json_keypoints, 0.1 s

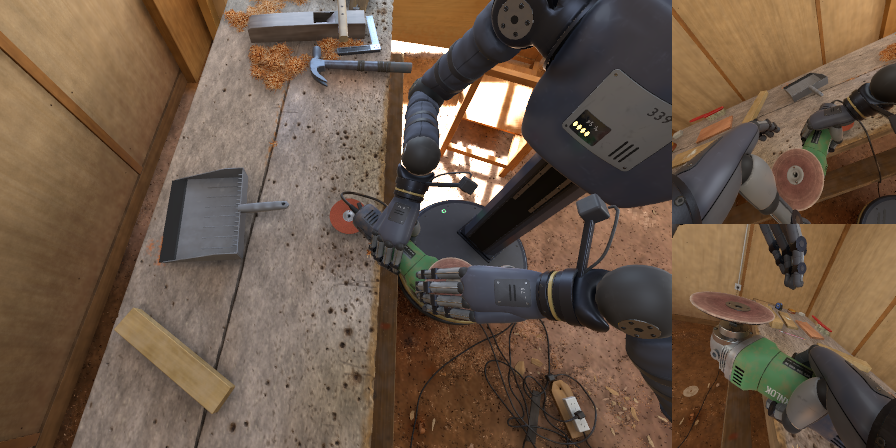R 438 -83 127, 19 40 -90, 93 23 29, 29, tips 23 23 122, 20 72 124, 4 62 123, -12 65 121, -28 70 109. L 428 18 270, -15 -20 -97, -77 64 -1, 96, tips 15 24 116, 21 -118 117, 4 -118 118, -12 -119 114, -28 -115 94. Camera 659 -17 793, -23 -31 -92, -77 63 -1
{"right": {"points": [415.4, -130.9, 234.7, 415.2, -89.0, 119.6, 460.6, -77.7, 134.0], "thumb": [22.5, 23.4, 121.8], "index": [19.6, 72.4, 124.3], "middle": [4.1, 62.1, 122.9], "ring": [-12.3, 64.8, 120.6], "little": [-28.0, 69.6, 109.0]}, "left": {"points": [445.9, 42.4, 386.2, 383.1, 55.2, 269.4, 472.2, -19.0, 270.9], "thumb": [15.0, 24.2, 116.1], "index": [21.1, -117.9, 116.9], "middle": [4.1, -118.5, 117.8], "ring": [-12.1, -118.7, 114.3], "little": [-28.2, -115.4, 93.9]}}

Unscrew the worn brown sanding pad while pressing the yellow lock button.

{"right": {"points": [413.9, -130.9, 239.9, 420.3, -86.7, 127.2, 452.1, -78.8, 137.3], "thumb": [21.8, 72.3, 96.9], "index": [20.1, 42.0, 113.5], "middle": [4.6, 54.6, 119.2], "ring": [-12.3, 64.6, 120.5], "little": [-26.9, 67.2, 109.0]}, "left": {"points": [444.0, 40.4, 374.0, 381.1, 54.4, 257.3, 470.2, -19.9, 258.0], "thumb": [15.0, 24.3, 116.0], "index": [21.0, -118.4, 116.8], "middle": [3.8, -119.3, 117.6], "little": [-28.0, -115.5, 93.9]}}
